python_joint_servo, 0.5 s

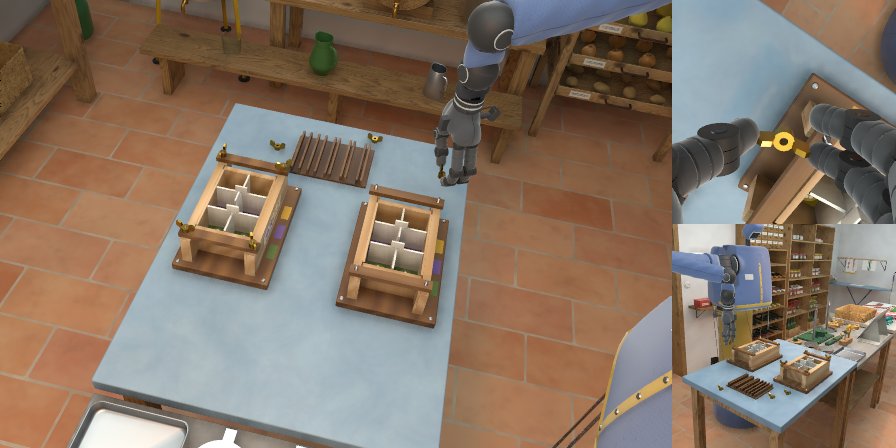R joints 110 71 -117 123 -80 0 7, 582 -470 141, 2 -1 -100, -69 73 -2, 35, tips 0 -30 177, 15 27 178, -15 29 178. Torso joints 774. Base. Camera 413 602 1108, 24 -62 -75, -89 -45 9
arm.servo_j([1.926, 1.244, -2.045, 2.143, -1.395, -0.002, 0.115])
arm.gripper.move(0.035)
arm.move_thumb(0.000, -0.030, 0.177)
arm.move_index(0.015, 0.027, 0.178)
arm.move_middle(-0.015, 0.029, 0.178)
torso.move(0.774)
base.move(0.000, 0.000, 0.000)

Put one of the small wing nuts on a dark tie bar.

arm.servo_j([1.972, 1.193, -2.108, 2.215, -1.358, 0.016, 0.199])
arm.gripper.move(0.016)
arm.move_thumb(0.000, -0.020, 0.175)
arm.move_index(0.015, 0.022, 0.177)
arm.move_middle(-0.015, 0.021, 0.176)
torso.move(0.775)
